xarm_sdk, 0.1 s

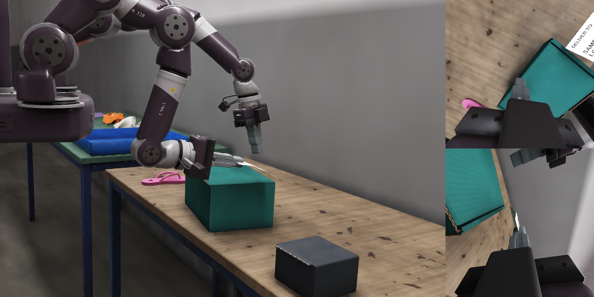R 479 -169 971, 98 9 -16, 16 2 99, 0. L 598 -7 970, 20 -7 -98, -88 -45 -15, 0. Base. Camera 104 -1220 1204, 30 94 -18, 95 -30 3
right.set_servo_cartesian([479.5, -169.3, 971.4, 99.2, 0.1, 95.3])
right.set_gripper_position(1)
left.set_servo_cartesian([597.8, -7.2, 970.0, -171.5, -9.0, -64.4])
left.set_gripper_position(0)
base.move(0.0, 0.0, 0.0)

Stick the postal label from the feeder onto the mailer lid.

right.set_servo_cartesian([476.8, -115.4, 980.2, 99.3, 0.1, 93.3])
right.set_gripper_position(0)
left.set_servo_cartesian([597.7, -7.1, 970.1, -171.5, -9.0, -64.4])
base.move(0.1, 0.0, 0.0)
